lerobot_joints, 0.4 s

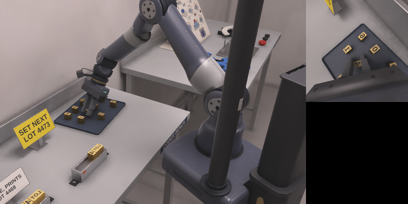R joints -13 55 77 39 50 -107, 549 226 31, -4 48 -88, 100 8 0, 23. Torso joints 544. Base. Camera -456 751 740, 65 -56 -51, -63 -77 4
{"j1.pos": -13.3, "j2.pos": 54.6, "j3.pos": 77.3, "j4.pos": 38.6, "j5.pos": 50.2, "j6.pos": -107.1, "grip.pos": 21, "t1.pos": 543.6, "forward.pos": 0.0, "left.pos": 0.0, "turn_left.pos": 0.0}

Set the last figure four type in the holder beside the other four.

{"j1.pos": -14.3, "j2.pos": 48.2, "j3.pos": 79.7, "j4.pos": 37.0, "j5.pos": 52.5, "j6.pos": -104.5, "grip.pos": 12, "t1.pos": 543.6, "forward.pos": -0.1, "left.pos": 0.0, "turn_left.pos": 0.0}
